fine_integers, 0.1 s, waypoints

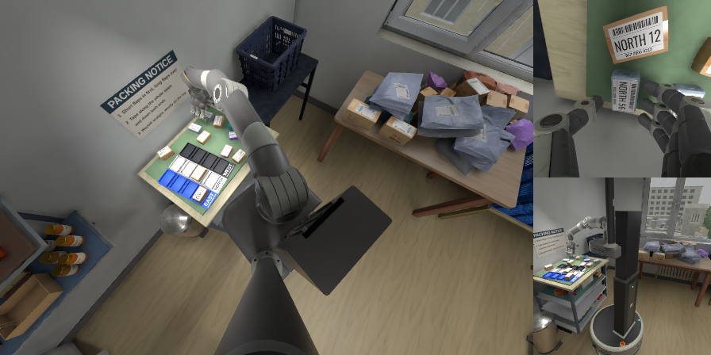R 849 -118 79, 19 -2 -98, -40 91 -10, 59, tips 0 -42 176, 30 40 178, 0 40 178, -30 40 178. Base. Camera -18 120 982, 27 -24 -93, -66 -75 0
84944,-11765,7893,-6206,28970,-922,5905,0,-4238,17575,3034,4014,17823,0,3997,17829,-3034,3975,17827,0,0,0

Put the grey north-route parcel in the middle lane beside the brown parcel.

84992,-11854,7816,-6200,28950,-950,5836,0,-4294,17569,3034,3981,17806,0,3972,17811,-3034,3950,17810,1,0,0
